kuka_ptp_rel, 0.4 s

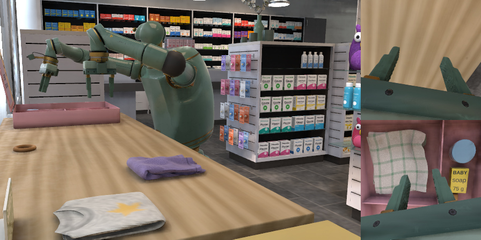R joints 123 23 -90 72 123 -103 70, 692 -125 150, 29 7 -95, 19 -98 -1, 38. L joints 124 62 -83 101 154 -139 6, 523 346 158, 0 1 -100, -100 -1 0, 69. Torso joints 147. Base. Camera 800 1672 267, -41 -90 -15, -91 41 1

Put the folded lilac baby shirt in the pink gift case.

R: PTP_REL {A1 -0.03, A2 0.13, A3 0.03, A4 0.07, A5 -0.01, A6 0.04, A7 -0.07}
L: PTP_REL {A1 0.09, A2 -0.11, A3 -0.06, A4 0.03, A5 0.06, A6 -0.03, A7 0.16}
SET_base({forward 0.0, left 90.8, turn_left 0.06})
